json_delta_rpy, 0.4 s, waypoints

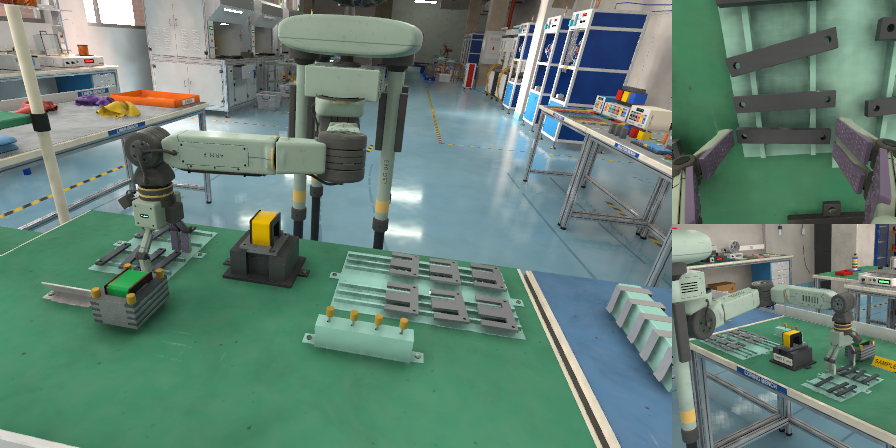R 658 -285 18, 0 0 -100, -100 7 0, 104. Base. Camera 1325 186 466, -90 -14 -42, -18 98 6

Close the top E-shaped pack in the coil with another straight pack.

{"arm": {"position": {"x": 0.0, "y": -0.1, "z": 0.2}, "grip": 0.70}}
